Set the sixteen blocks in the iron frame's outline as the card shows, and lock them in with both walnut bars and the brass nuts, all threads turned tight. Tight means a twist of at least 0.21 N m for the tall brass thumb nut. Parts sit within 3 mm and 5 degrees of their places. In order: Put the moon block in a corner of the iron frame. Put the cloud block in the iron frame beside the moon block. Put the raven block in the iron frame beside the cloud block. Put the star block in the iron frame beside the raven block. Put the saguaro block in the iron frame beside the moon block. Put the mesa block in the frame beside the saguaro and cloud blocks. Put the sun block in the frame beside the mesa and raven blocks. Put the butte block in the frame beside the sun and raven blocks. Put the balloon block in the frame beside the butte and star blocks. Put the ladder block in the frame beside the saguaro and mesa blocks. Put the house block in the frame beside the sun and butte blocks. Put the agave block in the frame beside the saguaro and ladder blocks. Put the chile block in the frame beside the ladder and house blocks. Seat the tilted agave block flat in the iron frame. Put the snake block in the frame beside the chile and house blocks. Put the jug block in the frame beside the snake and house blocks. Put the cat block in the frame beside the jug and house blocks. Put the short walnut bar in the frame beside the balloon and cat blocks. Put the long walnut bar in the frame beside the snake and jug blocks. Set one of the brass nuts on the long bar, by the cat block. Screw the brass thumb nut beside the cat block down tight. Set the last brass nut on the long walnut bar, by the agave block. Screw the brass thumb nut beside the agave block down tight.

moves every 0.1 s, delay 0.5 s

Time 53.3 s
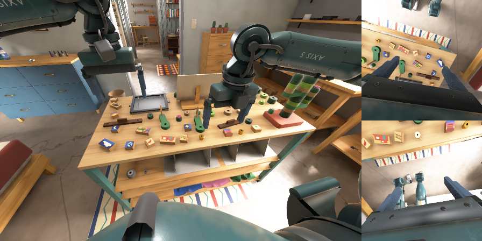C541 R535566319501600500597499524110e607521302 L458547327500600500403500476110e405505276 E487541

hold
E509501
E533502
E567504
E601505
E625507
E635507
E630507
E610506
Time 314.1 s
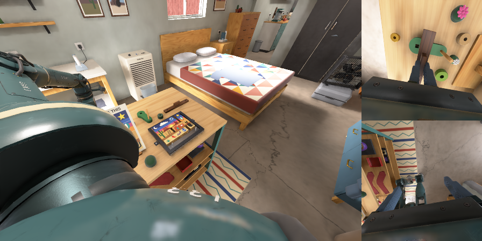C544 R594567256500600499578500437110e624521188 L380618379500600500559500419011e400529315 E539544

hold
hold
B502500498
B512499487
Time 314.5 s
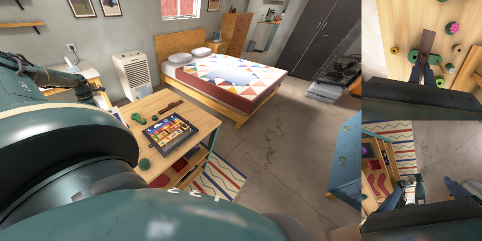C544 R595566256500600500578500437110e625521189 L380618380500600500559500419011e401528316 E539544

B528497470
B540496457
B543496454
B534497463
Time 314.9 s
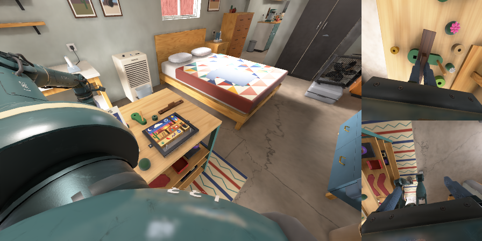C544 R595566256500600500578499437110e625521189 L380618379500600500559500419011e400528316 E539544

B518498481
hold
hold
hold
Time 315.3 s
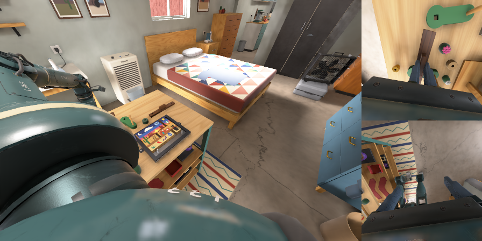C544 R595566256501600500578499437110e625521189 L380618380500600500559500419011e400528316 E540544

hold
hold
hold
L506500502500503500500
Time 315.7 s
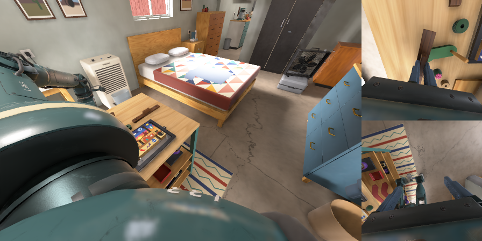C544 R595567256500600499578500437110e624521189 L380618379500600500559500419011e400529316 E539544

L515501504500506500500
L530501507500511500500
L543500510500517500500
L556500511500522500500
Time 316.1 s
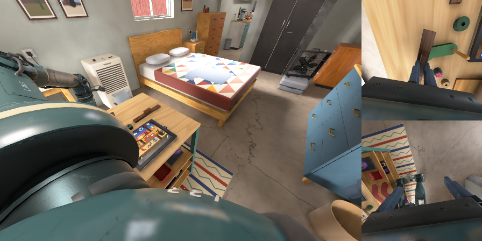C544 R595566256500600500578499437110e625521189 L380618379500600500559500419011e400528316 E539544

L564501511500525500500
L567501508500527500500
L567501504500527499500
L567501499500528499500
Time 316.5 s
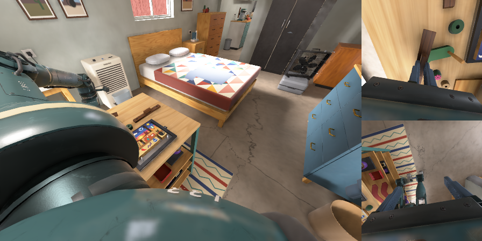C544 R595566256500600500578499437110e625521189 L387618381500600500551500414011e400528316 E539544

L567501496500528499500
L567501492500528500500
L565501488500529500500
L562501484500528499500
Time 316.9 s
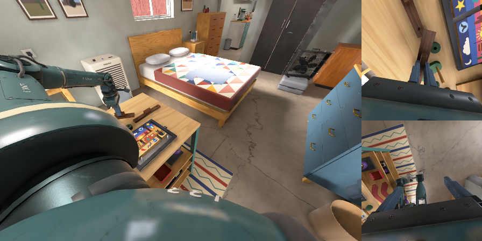C544 R595566256500600500578499437110e625521189 L412618386499600500518500402011e402533318 E539544

L557502483500526499500
L544504485500521500500
L530506488500515500500
L516505493500508500500
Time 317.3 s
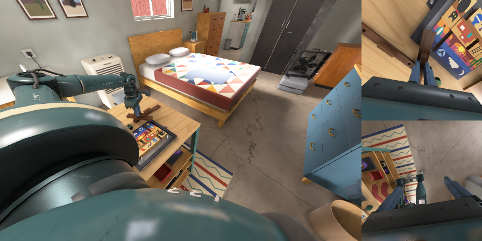C544 R595566256500600500578499437110e625521189 L441619384500600500477500403011e405544322 E539544

L506504497
L501503500
L500502500499500499500
hold
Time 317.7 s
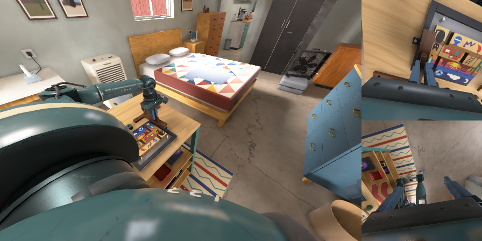C544 R595566256500600500578499437110e625521189 L464620378500600500443500418011e411555326 E539544

L500499500500500500500
hold
hold
hold
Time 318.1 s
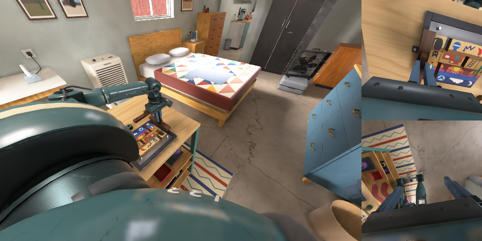C544 R595566256500600500578499437110e625521189 L468621376500600501437500422011e413558326 E539544

hold
hold
L499500499
hold
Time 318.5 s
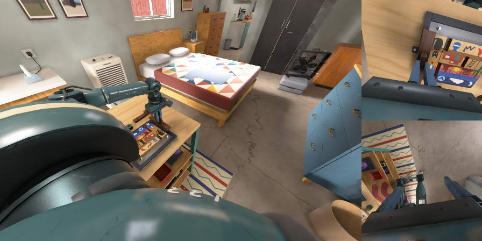C544 R595566256500600500578499437110e625521189 L469622376500600500437500422011e413558326 E539544

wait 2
L500507501
L500514502500499500500
L500518501
L499516499
L496510495
